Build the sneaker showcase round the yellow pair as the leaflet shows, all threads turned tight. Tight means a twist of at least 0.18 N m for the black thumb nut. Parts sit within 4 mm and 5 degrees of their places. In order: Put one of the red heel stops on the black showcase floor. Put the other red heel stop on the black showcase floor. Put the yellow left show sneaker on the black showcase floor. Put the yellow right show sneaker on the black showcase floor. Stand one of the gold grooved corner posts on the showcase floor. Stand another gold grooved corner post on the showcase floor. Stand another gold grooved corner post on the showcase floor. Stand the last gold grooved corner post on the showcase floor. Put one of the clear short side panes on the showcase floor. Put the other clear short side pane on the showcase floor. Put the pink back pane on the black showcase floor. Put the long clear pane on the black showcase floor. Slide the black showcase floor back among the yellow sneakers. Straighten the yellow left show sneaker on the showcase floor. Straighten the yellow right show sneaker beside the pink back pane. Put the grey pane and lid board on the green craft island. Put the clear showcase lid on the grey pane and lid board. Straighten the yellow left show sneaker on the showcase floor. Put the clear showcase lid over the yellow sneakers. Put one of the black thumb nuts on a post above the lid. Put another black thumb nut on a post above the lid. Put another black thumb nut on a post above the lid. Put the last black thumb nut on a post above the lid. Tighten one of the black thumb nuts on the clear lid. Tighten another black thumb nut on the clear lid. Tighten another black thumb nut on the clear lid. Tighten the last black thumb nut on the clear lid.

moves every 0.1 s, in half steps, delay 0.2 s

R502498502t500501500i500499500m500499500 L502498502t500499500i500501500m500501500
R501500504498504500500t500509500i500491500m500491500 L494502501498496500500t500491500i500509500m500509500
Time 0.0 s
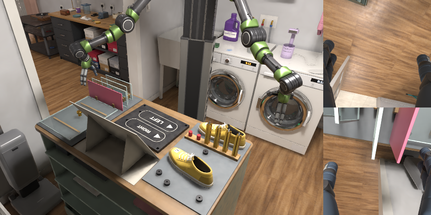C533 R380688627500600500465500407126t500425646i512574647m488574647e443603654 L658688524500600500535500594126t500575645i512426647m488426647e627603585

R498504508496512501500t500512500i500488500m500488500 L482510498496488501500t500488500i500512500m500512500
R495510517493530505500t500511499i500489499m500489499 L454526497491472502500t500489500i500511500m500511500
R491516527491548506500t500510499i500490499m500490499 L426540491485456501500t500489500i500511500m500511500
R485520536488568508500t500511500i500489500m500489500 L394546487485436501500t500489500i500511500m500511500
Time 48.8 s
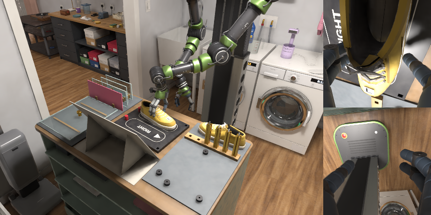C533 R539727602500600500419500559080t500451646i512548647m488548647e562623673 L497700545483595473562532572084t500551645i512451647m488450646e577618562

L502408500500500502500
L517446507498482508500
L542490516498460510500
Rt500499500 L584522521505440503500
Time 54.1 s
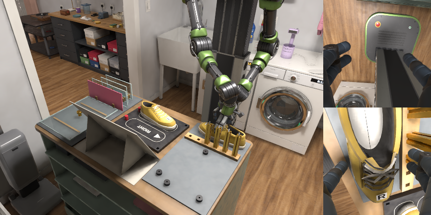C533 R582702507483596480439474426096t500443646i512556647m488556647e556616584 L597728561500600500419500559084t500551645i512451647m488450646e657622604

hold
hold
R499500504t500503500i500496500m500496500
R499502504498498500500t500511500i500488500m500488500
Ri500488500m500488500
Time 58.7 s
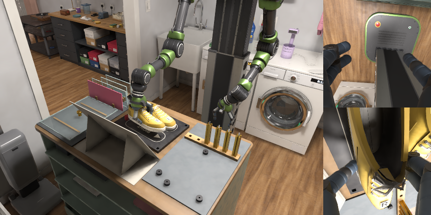C533 R479694522524596517560472575055t500462645i512534646m488535647e519624600 L597728561500600500419500559084t500551645i512451647m488450646e658622604

Rt500513498i500492499m500490498
hold
Rt500514498i500491499m500489498
hold
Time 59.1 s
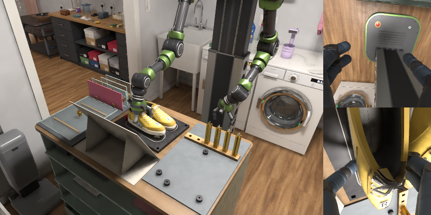C533 R479698522524596516560472575055t500462645i512534646m488535646e518624600 L597728561500600500419500559084t500551645i512451647m488450646e658622604

hold
hold
R504496501
Rt500512498i500492498m500490498
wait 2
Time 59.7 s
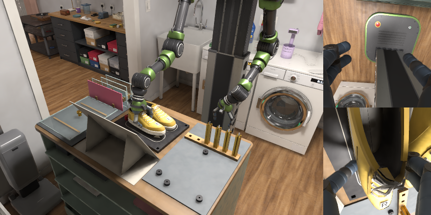C533 R479698522524596516560472575055t500462645i512533646m488535646e519624600 L597728561500600500419500559084t500551645i512451647m488450646e658622604

R500498502506500501500
R497500504509498504500
R496500501511498504500
R498500502509500504500
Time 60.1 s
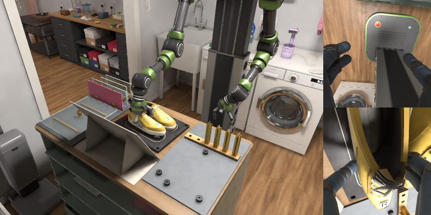C533 R479698522524595518560471575055t500462645i512533646m488535646e519624600 L597728561500600500419500559084t500551645i512451647m488450646e658622604

R500502502
R499508504
R497512504
R495514505
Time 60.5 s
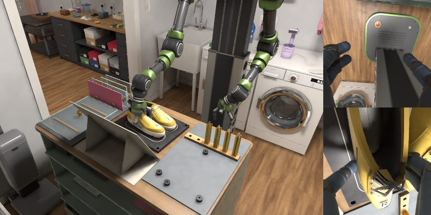C533 R478699523522595523560468573055t500462645i512533646m488535646e518622597 L597728561500600500419500559084t500551645i512451647m488450646e658622604

R497514505
R499512504
hold
hold
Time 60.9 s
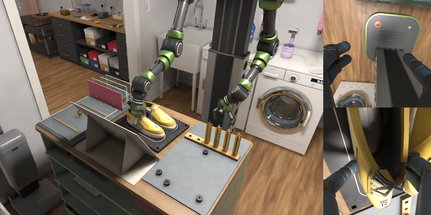C533 R478702523522595523560468573055t500462645i512533646m488535646e517622596 L597728561500600500419500559084t500551645i512451647m488450646e658622604

hold
Rt500506499i500496499m500495499
Rt500501500i500499500m500500501
Rt500498500i500501500m500501500
R500496502t500497500i500502500m500502500
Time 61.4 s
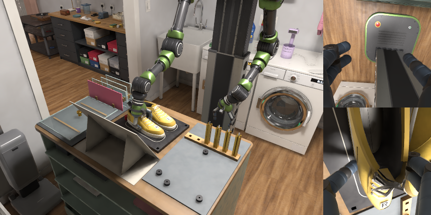C533 R478703523522595523560469573056t500462645i512534646m488535646e517622596 L597728561500600500419500559084t500551645i512451647m488450646e658622604

Rt500496500i500503500m500503499
Rt500492500i500509500m500508499
Rt500488500i500515500m500512500
Rt500492500i500511500
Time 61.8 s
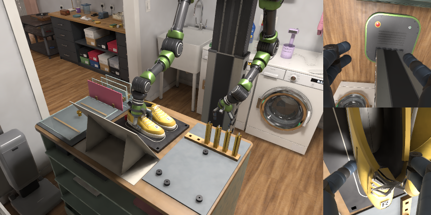C533 R478703523522595523560469573062t500459645i512537646m488539647e517622596 L597728561500600500419500559084t500551645i512451647m488450646e658623604

Rm500505500
R502498502i500501500
R502486502
R502468502
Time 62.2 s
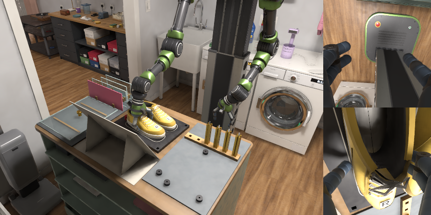C533 R477703523522595523560469573084t500449645i512550646m488550647e517622596 L597728561500600500419500559084t500551645i512451647m488450646e658622604

R500440502
R500416502
R498404502500502500500
R505408497500504500500
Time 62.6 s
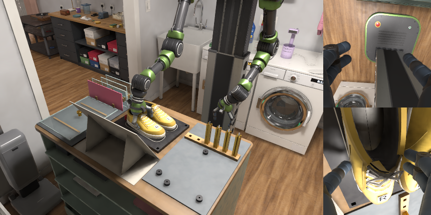C533 R478698523522595523560469573084t500449645i512550646m488550646e518623598 L597728561500600500419500559084t500551645i512451647m488450646e658622604

R536428474497502504500
R573450453493496507500
R611466445490482508500
R633472447490470508500
